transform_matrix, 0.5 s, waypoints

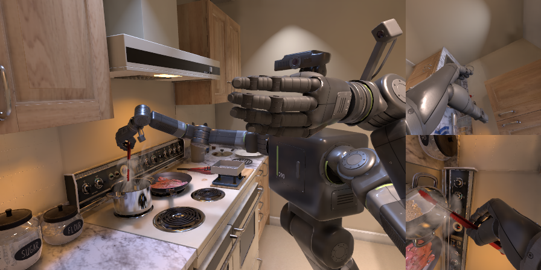R 580 -541 328, -16 -69 -70, 99 -10 -12, 5, tips 16 33 123, 21 55 125, 4 53 123, -12 51 120, -27 49 108. L 395 371 578, 83 -53 17, -55 -83 11, 96, tips 15 12 123, 21 -106 124, 4 -106 125, -13 -107 122, -28 -104 102. Base. Camera 550 687 567, -26 -95 -16, -96 27 -4
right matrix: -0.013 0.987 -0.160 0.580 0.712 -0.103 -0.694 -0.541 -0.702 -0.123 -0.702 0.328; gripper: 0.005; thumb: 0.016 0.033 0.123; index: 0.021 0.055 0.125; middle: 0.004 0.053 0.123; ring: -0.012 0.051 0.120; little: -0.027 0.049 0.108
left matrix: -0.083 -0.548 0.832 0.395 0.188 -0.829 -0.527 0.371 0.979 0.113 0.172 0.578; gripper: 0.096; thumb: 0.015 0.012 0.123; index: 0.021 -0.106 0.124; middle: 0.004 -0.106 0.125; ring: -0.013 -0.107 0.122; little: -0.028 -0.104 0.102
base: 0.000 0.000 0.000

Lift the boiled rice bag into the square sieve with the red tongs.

right matrix: -0.012 0.987 -0.159 0.580 0.713 -0.103 -0.694 -0.541 -0.701 -0.122 -0.702 0.328; gripper: 0.000; thumb: 0.015 0.075 0.099; index: 0.019 0.030 0.112; middle: 0.005 0.037 0.113; ring: -0.011 0.047 0.118; little: -0.026 0.047 0.107
left matrix: -0.083 -0.548 0.832 0.395 0.190 -0.829 -0.527 0.371 0.978 0.114 0.172 0.578
